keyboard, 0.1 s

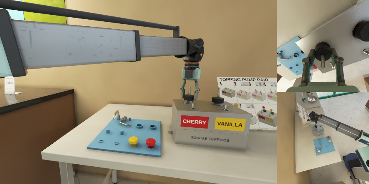R 248 137 610, 0 100 0, 81 0 -59, 48. Base. Camera 1100, 0 19 98, 100 -1 0

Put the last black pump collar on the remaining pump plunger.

> z10
